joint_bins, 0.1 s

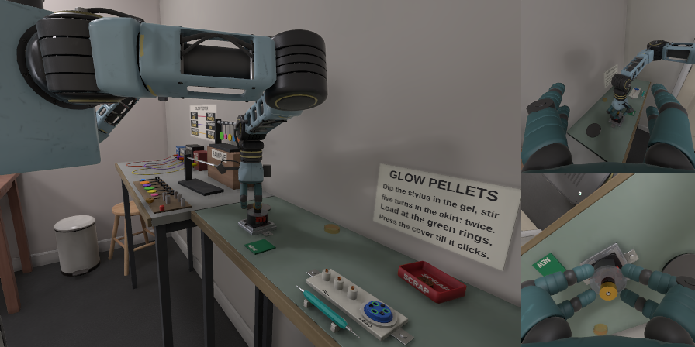R joints 92 44 -109 105 -94 72 -163, 453 -165 56, 0 0 -100, 72 70 0, 30, tips 19 -23 109, 19 23 109, -19 23 109, -19 -23 109. L joints 27 37 -2 124 -76 67 -121, 443 93 381, 25 -96 -13, -97 -25 -4, 112, tips 19 66 131, 19 -66 131, -19 -66 131, -19 66 131. Torso joints 737. Base. Camera -57 -646 316, 73 64 -22, 66 -75 2

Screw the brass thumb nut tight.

128 128 128 128 128 128 130 37 128 131 128 128 128 128 128 125 128 128 132 128 128 128 128 128 128 128 128 255 128 128 128 128 128 128 128 128 128 128 128 128 128 128 128 128
